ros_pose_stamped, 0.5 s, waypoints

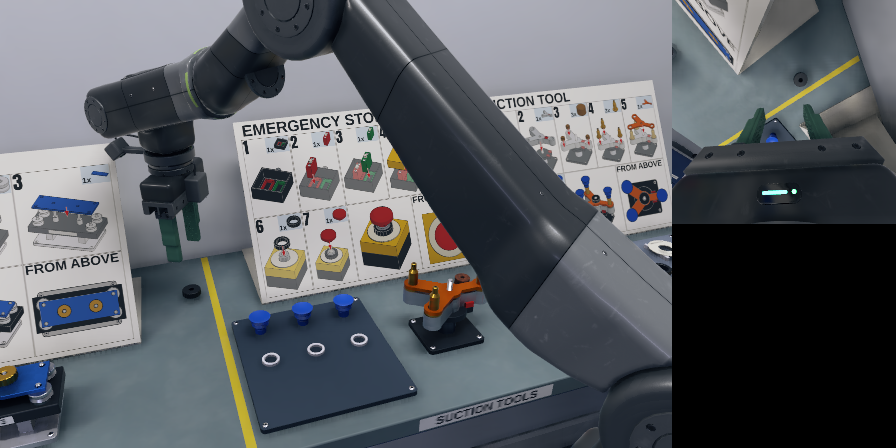R 733 68 125, -1 -1 -100, 59 -80 0, 55. Base. Camera 8 401 548, 67 -59 -46, -67 -75 -1
pose: {position: {x: 0.7331, y: 0.0681, z: 0.1248}, orientation: {x: 0.950, y: 0.313, z: -0.005, w: 0.002}}
gripper: {position: 0.0549}
base: {forward: 0.0000, left: 0.0000, turn_left: 0.000}

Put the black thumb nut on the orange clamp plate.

pose: {position: {x: 0.7730, y: 0.0511, z: 0.0529}, orientation: {x: 0.950, y: 0.313, z: 0.001, w: 0.001}}
gripper: {position: 0.0554}
base: {forward: -0.0001, left: 0.0000, turn_left: 0.000}
